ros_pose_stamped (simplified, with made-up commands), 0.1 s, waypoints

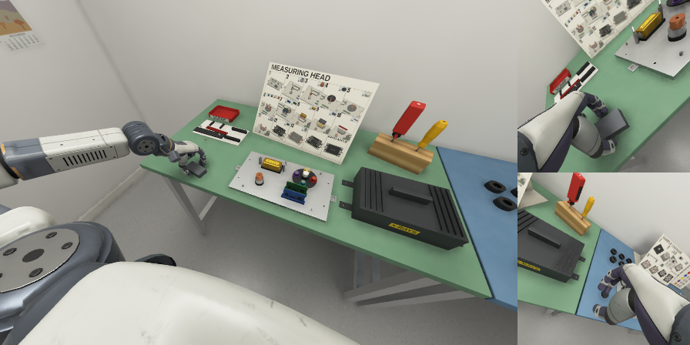R 395 -456 188, 0 0 -100, 98 -21 0, 28, tips 15 26 125, 24 68 125, 7 68 125, -10 40 66, -21 40 59. L 439 429 23, 0 0 -100, -98 21 0, 52, tips 15 -13 124, 24 -80 125, 6 -80 125, -10 -40 66, -21 -39 59. Base. Head 23 49. Camera 122 30 507, 60 26 -76, 39 -92 0
right_pose: {position: {x: 0.3950, y: -0.4558, z: 0.1876}, orientation: {x: -0.777, y: -0.630, z: -0.001, w: 0.002}}
right_gripper: {position: 0.0275}
right_thumb: {thumb_x: 0.0155, thumb_y: 0.0258, thumb_z: 0.1248}
right_index: {index_x: 0.0238, index_y: 0.0682, index_z: 0.1252}
right_middle: {middle_x: 0.0066, middle_y: 0.0683, middle_z: 0.1253}
right_ring: {ring_x: -0.0095, ring_y: 0.0403, ring_z: 0.0662}
right_little: {little_x: -0.0211, little_y: 0.0395, little_z: 0.0595}
left_pose: {position: {x: 0.4393, y: 0.4285, z: 0.0230}, orientation: {x: 0.627, y: -0.779, z: -0.001, w: 0.001}}
left_gripper: {position: 0.0519}
left_thumb: {thumb_x: 0.0151, thumb_y: -0.0133, thumb_z: 0.1243}
left_index: {index_x: 0.0237, index_y: -0.0803, index_z: 0.1253}
left_middle: {middle_x: 0.0060, middle_y: -0.0802, middle_z: 0.1252}
left_ring: {ring_x: -0.0097, ring_y: -0.0399, ring_z: 0.0656}
left_little: {little_x: -0.0214, little_y: -0.0388, little_z: 0.0591}
base: {forward: 0.0000, left: 0.0000, turn_left: 0.000}
head: {pan: 0.401, tilt: 0.856}

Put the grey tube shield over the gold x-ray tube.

right_pose: {position: {x: 0.3948, y: -0.4559, z: 0.1874}, orientation: {x: -0.777, y: -0.630, z: -0.001, w: 0.002}}
right_gripper: {position: 0.0274}
right_thumb: {thumb_x: 0.0151, thumb_y: 0.0255, thumb_z: 0.1248}
right_index: {index_x: 0.0238, index_y: 0.0683, index_z: 0.1252}
right_little: {little_x: -0.0210, little_y: 0.0395, little_z: 0.0596}
left_pose: {position: {x: 0.4391, y: 0.4285, z: 0.0195}, orientation: {x: 0.631, y: -0.776, z: 0.001, w: -0.003}}
left_gripper: {position: 0.0511}
left_thumb: {thumb_x: 0.0152, thumb_y: -0.0133, thumb_z: 0.1243}
left_index: {index_x: 0.0237, index_y: -0.0799, index_z: 0.1253}
left_middle: {middle_x: 0.0060, middle_y: -0.0803, middle_z: 0.1251}
left_little: {little_x: -0.0212, little_y: -0.0389, little_z: 0.0592}
base: {forward: 0.0000, left: 0.0006, turn_left: 0.000}
head: {pan: 0.398, tilt: 0.856}
